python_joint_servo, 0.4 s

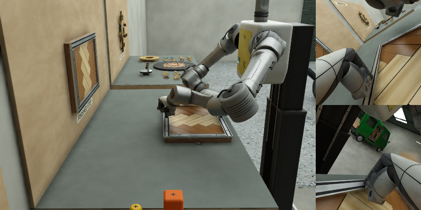R joints 41 25 -66 130 88 -68 -42, 241 93 46, -24 22 -94, -72 61 33, 0, tips 22 47 87, 19 50 134, 7 47 81, -11 43 72. L joints 39 62 -70 128 38 -24 21, 507 93 46, 14 -30 -94, -39 86 -34, 0, tips 22 -47 87, 19 -52 134, 7 -47 80, -11 -43 72. Torso joints 747. Base. Camera 533 1484 579, 1 -95 -32, -100 0 -2
right.servo_j([0.709, 0.431, -1.147, 2.277, 1.529, -1.188, -0.735])
right.gripper.move(0.000)
right.move_thumb(0.022, 0.047, 0.087)
right.move_index(0.019, 0.050, 0.134)
right.move_middle(0.007, 0.047, 0.081)
right.move_ring(-0.011, 0.043, 0.072)
left.servo_j([0.672, 1.082, -1.214, 2.229, 0.665, -0.421, 0.361])
left.gripper.move(0.000)
left.move_thumb(0.022, -0.047, 0.087)
left.move_index(0.019, -0.052, 0.134)
left.move_middle(0.007, -0.047, 0.080)
left.move_ring(-0.011, -0.043, 0.072)
torso.move(0.747)
base.move(0.000, 0.000, 0.000)

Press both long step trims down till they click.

right.servo_j([0.694, 0.431, -1.163, 2.241, 1.526, -1.184, -0.776])
right.move_thumb(0.023, 0.048, 0.087)
right.move_index(0.019, 0.051, 0.135)
left.servo_j([0.664, 1.064, -1.231, 2.194, 0.667, -0.407, 0.344])
left.move_thumb(0.022, -0.048, 0.086)
left.move_index(0.019, -0.052, 0.135)
left.move_middle(0.007, -0.047, 0.081)
torso.move(0.744)
